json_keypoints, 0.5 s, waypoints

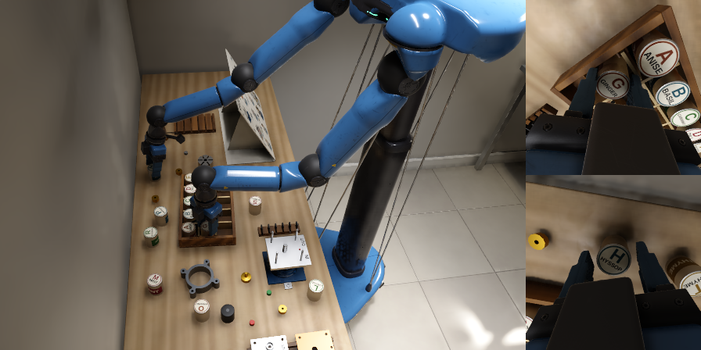R 694 -202 895, 20 4 -98, 20 -98 0, 59. L 557 117 901, 0 0 -100, 56 -83 0, 42. Base. Camera 684 987 2017, -23 -67 -71, -96 28 5
{"right": {"points": [670.3, -206.7, 1012.4, 686.4, -163.4, 894.8, 702.4, -241.1, 895.1]}, "left": {"points": [557.1, 117.6, 1020.9, 574.7, 91.6, 900.9, 539.9, 143.3, 900.8]}, "base": [0.0, 0.0, 0.000]}

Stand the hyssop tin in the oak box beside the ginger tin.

{"right": {"points": [670.3, -206.9, 1012.3, 688.9, -175.7, 894.7, 700.0, -229.2, 894.9]}, "left": {"points": [557.2, 117.9, 1020.5, 572.4, 95.4, 900.6, 542.6, 139.6, 900.4]}, "base": [0.0, -0.1, 0.000]}
